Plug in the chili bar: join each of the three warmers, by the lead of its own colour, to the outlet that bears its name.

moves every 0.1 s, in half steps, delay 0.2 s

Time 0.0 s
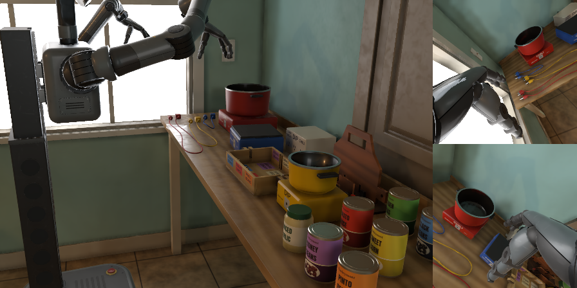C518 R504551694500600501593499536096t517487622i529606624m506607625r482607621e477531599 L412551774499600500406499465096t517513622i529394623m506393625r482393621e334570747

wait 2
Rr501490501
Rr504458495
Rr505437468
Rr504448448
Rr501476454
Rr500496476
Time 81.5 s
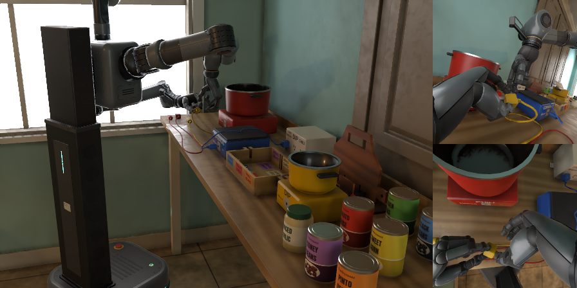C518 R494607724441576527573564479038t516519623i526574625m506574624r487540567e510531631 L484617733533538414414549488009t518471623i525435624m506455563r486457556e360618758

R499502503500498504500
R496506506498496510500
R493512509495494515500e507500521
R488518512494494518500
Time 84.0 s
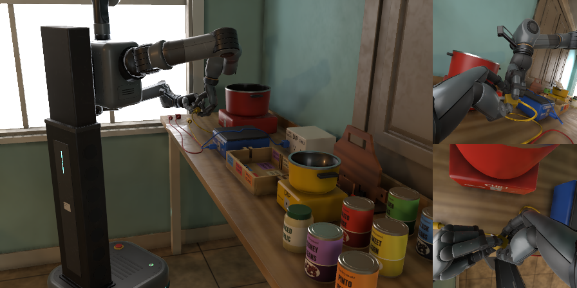C518 R487615728427566519563575479020t516528623i525565625m506565625r487540566e514534640 L484617733533538414414549488009t517471623i525435624m506455563r486457556e360618758

Rr500500497
Ri498479492r500500497
Rr500500497
Rt506537483i498478492m500483492r500500497
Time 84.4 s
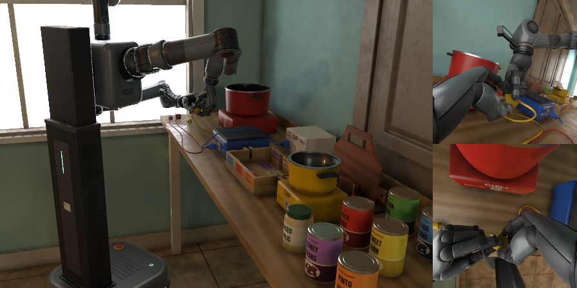C518 R487615728427566519563575479019t516529623i525565625m506564624r487540562e514534640 L484617733533538414414549488009t517471623i525435624m506455563r486457556e360618758

Rt507543477i498474489m500480489 Lt504481494i498519493
Rt508546473i498472487m500478488r500501498 Lt500501500i500501500
Ri498472488r500501498 Li500499500
Rt508543477i498473489m500478489 Lt500501500i500499500
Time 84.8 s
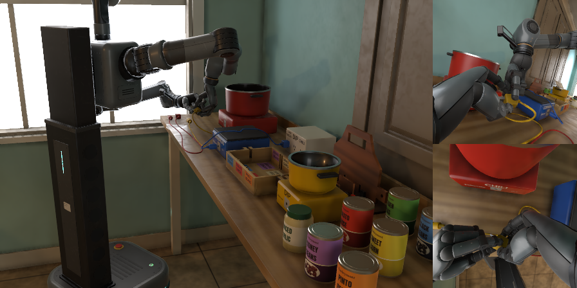C518 R487615728428566519563575479018t515530623i525565625m506564624r487541559e514534640 L484617733533538414414549488010t516472623i525435625m506455563r486457556e360618758

Rt508537483i498476491m500481491r500501498 Lt500501500i500499500
Rt508533486i498478492m500483492 Lt500502500i500498500
Rr500501499 Lt500510500i501491500m500501504r500502504
Rr500501500 Lt501508500i501491500m500500506r500503506
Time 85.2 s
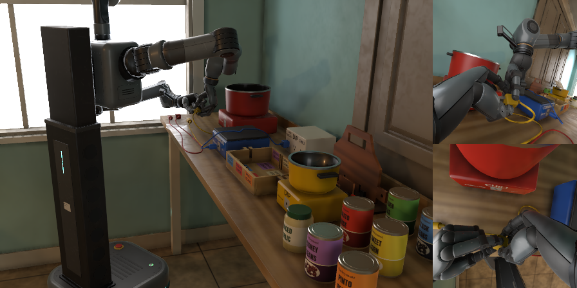C518 R487615728427566519563575479018t515531623i525566625m506565624r487542556e514534640 L484617733533538414414549488014t516474623i525432625m506455563r486457556e360618758

Lt500506500i500495500m500500506r500502507
Lt500501500i500501500m500500506r500501506
L499498503i500502500m500500505r500500504
L497496508m500500504r500500503
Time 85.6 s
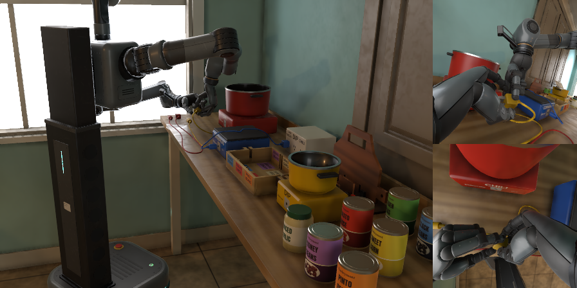C518 R487615728427566519563575479018t515530623i525565625m506565624r486543556e514534640 L484617733533538414414549488025t517482623i526425625m506456570r487460564e360618758

L492492518m500500503
L487486531500502500500
L483482542
L481480547
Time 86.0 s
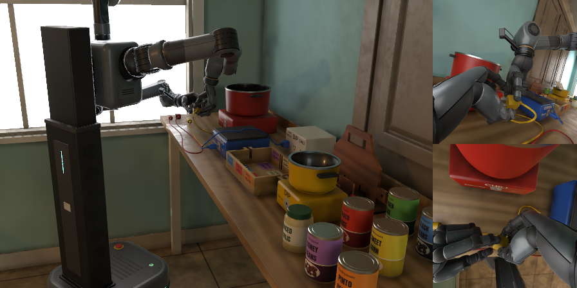C518 R487615728427566519563575479018t515530623i525565625m506565624r486543556e514534640 L482615739533538413414549489024t517481623i526426625m506456575r487460566e359618759

L482480544e489486520
L486484534
L491490519
L497496508
